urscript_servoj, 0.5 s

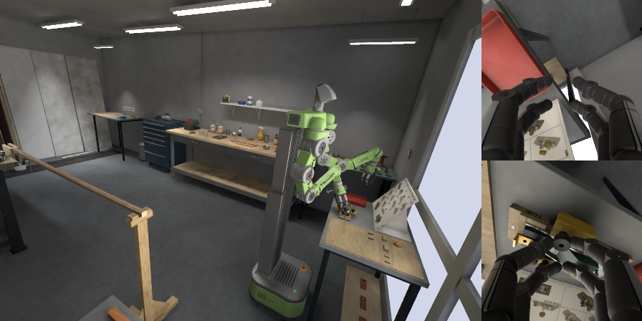R joints -66 -22 37 101 115 127 77, 304 99 57, 39 6 -92, -43 89 -12, 18, tips 18 -17 147, 18 17 146, -18 8 143, -18 -8 143. L joints 38 1 59 57 107 162 -53, 441 475 135, 0 0 -100, 54 84 0, 26, tips 18 21 146, 18 -21 147, -18 -21 147, -18 21 147. Torso joints 799. Base. Camera 278 -1432 766, -44 84 -32, 87 49 8
servoj([-1.1488, -0.3849, 0.6421, 1.7591, 2.0149, 2.2127, 1.3499]) # right
rq_move(219) # right
set_thumb([0.018, -0.017, 0.147]) # right
set_index([0.018, 0.017, 0.146]) # right
set_middle([-0.018, 0.008, 0.143]) # right
set_ring([-0.018, -0.008, 0.143]) # right
servoj([0.6554, 0.0205, 1.0324, 0.9972, 1.8752, 2.8305, -0.9277]) # left
rq_move(203) # left
set_thumb([0.018, 0.021, 0.146]) # left
set_index([0.018, -0.021, 0.147]) # left
set_middle([-0.018, -0.021, 0.147]) # left
set_ring([-0.018, 0.021, 0.147]) # left
set_torso([0.799])
set_base([0.000, 0.000, 0.0000])

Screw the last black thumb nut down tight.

servoj([-1.1517, -0.3799, 0.6391, 1.7546, 2.0051, 2.2192, 1.3763]) # right
rq_move(207) # right
set_thumb([0.018, -0.020, 0.147]) # right
set_index([0.018, 0.021, 0.146]) # right
set_middle([-0.018, 0.011, 0.143]) # right
set_ring([-0.018, -0.011, 0.143]) # right
